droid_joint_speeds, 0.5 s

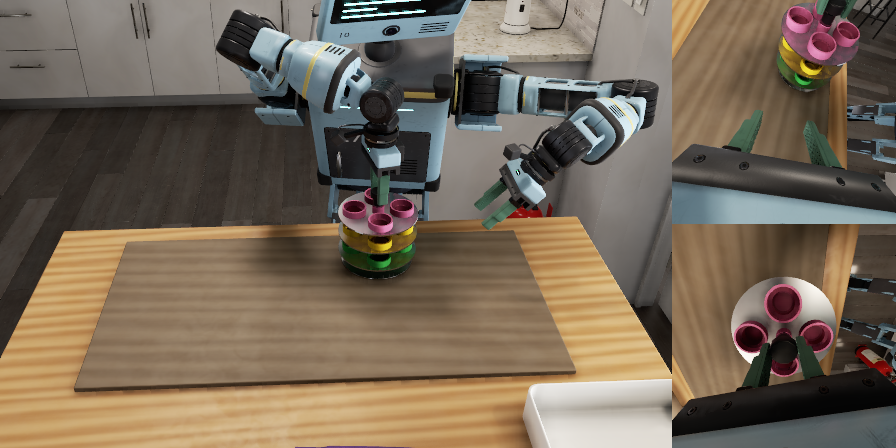R joints 157 5 -113 93 -50 74 142, 436 27 182, 0 1 -100, -93 -37 0, 34. L joints 140 75 -105 117 -53 61 -45, 445 246 155, 11 -66 -74, -99 -17 1, 58. Torso joints 392. Base. Camera 1614 87 920, -82 -10 -57, -12 99 -1

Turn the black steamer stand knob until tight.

[0.06, -0.03, -0.08, 0.00, 0.08, -0.06, 0.28, 1.00, 0.00, 0.00, 0.00, 0.00, 0.00, 0.00, 0.00, 0.47, 0.000, 0.000, 0.000, 0.000]
